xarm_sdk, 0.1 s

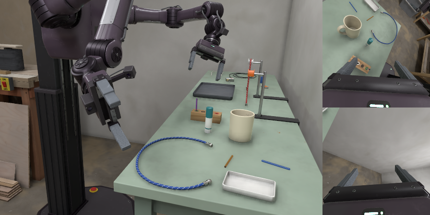R 478 -550 194, 71 -63 -32, 3 -42 91, 110. L 541 60 202, -5 -62 -79, -85 -40 36, 110. Base. Camera 710 -1004 391, -29 91 -30, 95 31 2
right.set_servo_cartesian([477.6, -549.7, 194.5, 109.4, -16.2, 42.8])
right.set_gripper_position(850)
left.set_servo_cartesian([541.0, 59.6, 201.9, 155.4, -30.2, -51.9])
left.set_gripper_position(850)
base.move(0.0, 0.0, 0.0)

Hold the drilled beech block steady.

right.set_servo_cartesian([490.2, -550.1, 192.4, 101.0, -12.0, 47.4])
left.set_servo_cartesian([552.8, 58.6, 190.3, 154.5, -24.7, -46.5])
base.move(0.0, 0.1, 0.0)
